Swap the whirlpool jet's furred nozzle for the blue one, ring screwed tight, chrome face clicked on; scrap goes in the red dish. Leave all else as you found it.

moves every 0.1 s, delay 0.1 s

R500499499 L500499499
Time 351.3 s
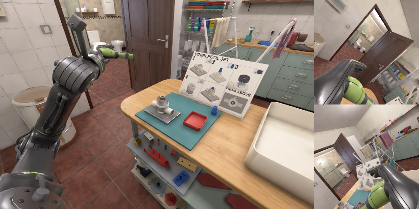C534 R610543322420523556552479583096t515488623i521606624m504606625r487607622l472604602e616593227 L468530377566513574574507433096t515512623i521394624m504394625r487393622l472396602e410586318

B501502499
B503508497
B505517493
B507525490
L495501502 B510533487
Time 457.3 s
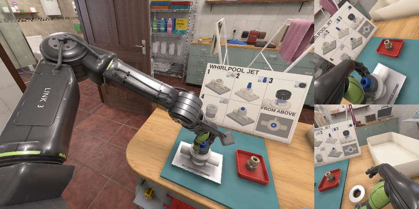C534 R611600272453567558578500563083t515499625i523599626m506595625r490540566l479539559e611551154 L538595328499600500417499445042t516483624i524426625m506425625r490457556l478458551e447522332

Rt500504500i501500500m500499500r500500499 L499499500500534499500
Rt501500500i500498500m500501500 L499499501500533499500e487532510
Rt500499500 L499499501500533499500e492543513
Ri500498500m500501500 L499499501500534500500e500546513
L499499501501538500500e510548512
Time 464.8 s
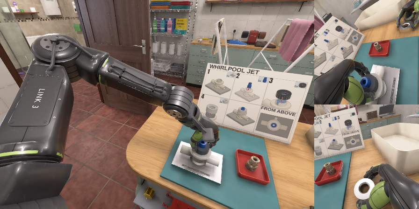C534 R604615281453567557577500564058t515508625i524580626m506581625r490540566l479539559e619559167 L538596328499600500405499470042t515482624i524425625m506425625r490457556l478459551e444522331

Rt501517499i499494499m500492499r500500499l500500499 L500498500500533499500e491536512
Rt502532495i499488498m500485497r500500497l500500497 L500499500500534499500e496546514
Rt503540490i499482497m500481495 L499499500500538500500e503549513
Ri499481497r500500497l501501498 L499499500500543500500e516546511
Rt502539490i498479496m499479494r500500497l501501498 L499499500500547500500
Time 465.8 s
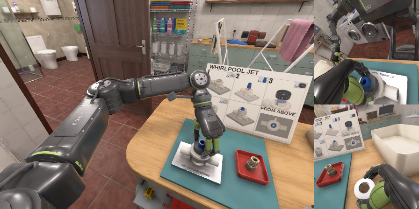C534 R604612281453567557577500564053t515511625i524579625m506580625r490540559l479540553e619559166 L538596328501600500477500597042t516482624i524425625m506425625r490457556l478459551e461553340

R498480499 L498499499501553501500e547493489
R499483500r500501499l500501499 L499499499501553501500e544481486
R499489500 L499499499501553502500e539469482
L499499499501553502500e533469481
R498498499r499501499 L499499500501546501500e524475484
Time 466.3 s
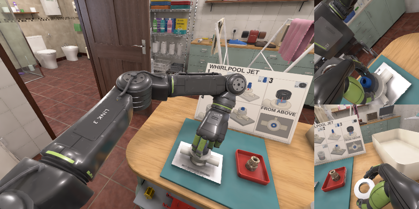C534 R604604281453567557577500564053t515511625i524579625m506579625r490542557l478541552e618557164 L538596328501600499569500572042t516482624i524425625m506425625r490457556l478459551e484544333

L498499500501535501500t500464489i497520495m500517495e515481488
L498499500501521501500t499482496i499510498m500509498
Lt500501500i500499500m500500501
L499499499501495501500t500502500i500498500m500498500
L499499500501482501500t500504500i500496500m500496500
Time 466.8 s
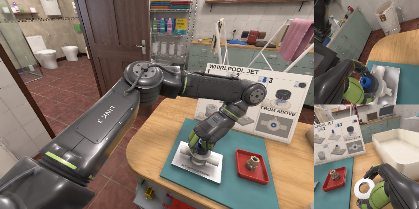C534 R604604281453567557577500564053t515511625i524579625m506579625r490542556l478542551e617557164 L538596328500600499593500537046t516484624i525423625m506424626r490457556l478459551e490536329

L498499500501468500500t500508500i499492500m500492500r500502502l500501502e492502505
L498499500501456500500t500506500m500493500r500501504l500501503
L498499500500450500500t499502500i499498500m500498500r500502507l501502504e476501511
L497499500500448500500i500502500l501501505
L498498500500447500500t499498500i500502500m500502500r500500504e460498512
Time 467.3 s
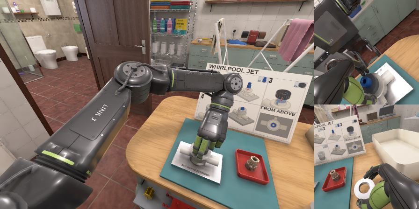C534 R604604281453567557577500564053t515511625i524579625m506579625r490542556l478542551e617557164 L538596328500600500544500590059t515490624i524416626m506416625r490459561l478461555e483538332

L498499500500447499500t500499500r500500502l500500503e454502512
L498499500500447499500r500500502
L498498500500448499500l500500502e450493504
L498498500500447499500
L499499499501448499500r500501501e457479493
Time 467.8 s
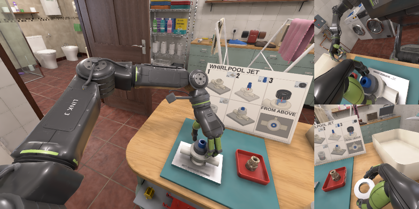C534 R604604281453567557577500564053t515511625i524579625m506579625r490542556l478542551e618557164 L538596329499600500447499585056t515489624i524417626m506418625r490459565l478461559e459537337

L499499499501450499500
L499498499500452499500e480462483
L499499498500459499500
L499499498500470499500
L499499499500479499500
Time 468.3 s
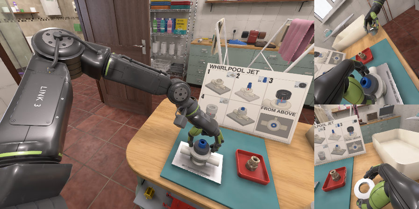C534 R604604281453567557577500564053t515511625i524579625m506579625r490542556l478542551e618557164 L538596328499600500401499514056t515489624i524417626m506418625r490460566l478461560e446520330

L499499500501483500500e517464477
L498499500501483501500e520466476
L498499499500483500500e513479484
L498499499500483500500e507489491
L498499500500481500500e507491492
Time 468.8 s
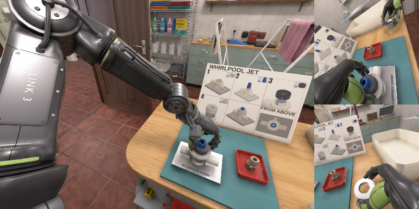C534 R604604281453567557577500564053t515511625i524579625m506579625r490542556l478542551e618557164 L538596329500600500402500481056t515489624i524417626m506418625r490460566l478461560e453504320

L499499500500480500500e507494494
L500499500500480500500e503501501
L500499500500480499500e500508507
L499499500500478499500e500511510
L499499501500467500500e507517515
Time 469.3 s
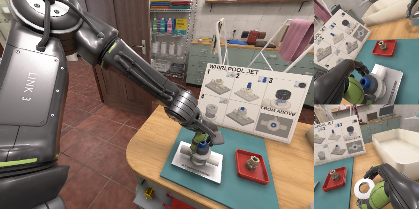C534 R604604281453567557577500564053t515511625i524579625m506579625r490542556l478542551e618557164 L538596328500600500416500446056t515489624i524417626m506418625r490460566l478461560e455503319

L499499501500455500500e520521517
L499499500500449500500
R500499500 L499500499500448500500
L500499499500447500500
L500499499500448500500t500495500i500505500m500505500e541515499
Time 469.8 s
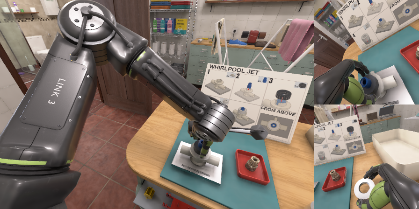C534 R604604281453567557577500564053t515511625i524579625m506579625r490542556l478542551e618557164 L538596329500600500488500401056t515489624i524417626m506418625r490460566l478461560e468508323

L499499499500457500500e528527509
L498500500499469501500t500495500i500505500m500505500e519523508
L498499500499484501500t500496500i500505500m500500499
Lt500501500i500505500m500499500
Lt501496500i500502500m500503500
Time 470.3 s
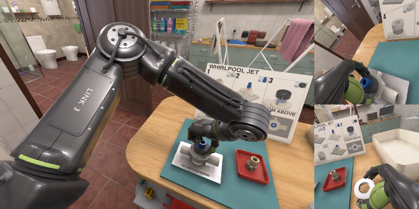C534 R604604282453567557577500564053t515511625i524579625m506579625r490542556l478542551e618557164 L538595329500600500545500411047t514485624i524424626m506422625r490460566l478461560e482517324

Lt502481497i499509498m500510498r500499498l501500498
Lt503467491i498517496m500517495r500500497
Lt504463488i497520495m499519494r500500497l501500497
L499500499500501499500t504462488i497522495m499520494r500500497
L499500500500510500500r500500497l501500497
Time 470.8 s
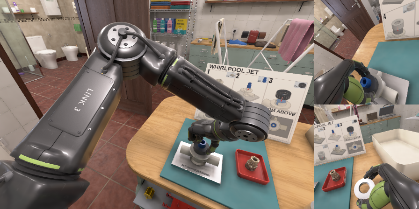C534 R604604282453567557577500564053t515511625i524579625m506579625r490542556l478542551e618557164 L538595329499600500545500411042t514481624i524424625m506424625r490460563l479461557e482517324

L498499500500522500500r500500497
L498500499500535500500r500500497l500500498
L499500499500546500500t503462487r500499497l500500498e463499510
L499500500500551500500
L498500500500552500500r500499498l500499498e451509512
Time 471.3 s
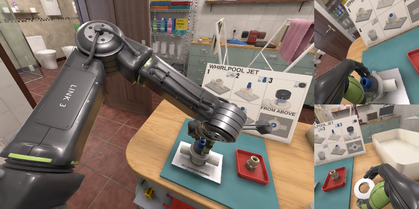C534 R604604282453567557577500564053t515511625i524579625m506579625r490542556l478542551e618557164 L538595329499600499486499401042t515482624i524425626m505425625r490460558l479461553e471516328

L498500500500552499500
L499500500500551499500e454515507
L499500500501545499500t502462487r500499499l500499499e466509502
L499500501501538500500
L499500501500534500500
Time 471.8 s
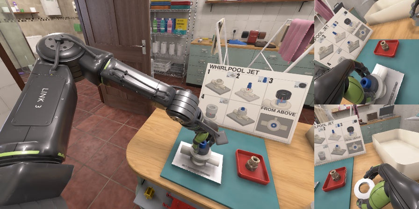C534 R604604281453567557577500564053t515511625i524579625m506579625r490542556l478542551e618557164 L539595328499600500412500452042t515482624i524425626m505425625r490458556l478459551e447522332

L499500501500533499500r499498499l500499500
L499500501500532499500e489529509
L500500501500533500500e494542513
L500500502499535500500e500547513
L500500502499540500500e511548512
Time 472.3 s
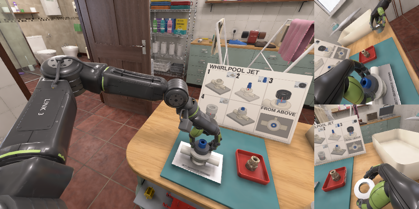C534 R604604281453567557577500564053t515511625i524579625m506579625r490542556l478542551e618557164 L539595328500600501401499513042t515482624i524426626m505425625r490457556l478458551e440535336

L499500502500544501500
L499500501500548501500t500462487
L500500501499551500500
L500500501499553500500
L500500501499548501500
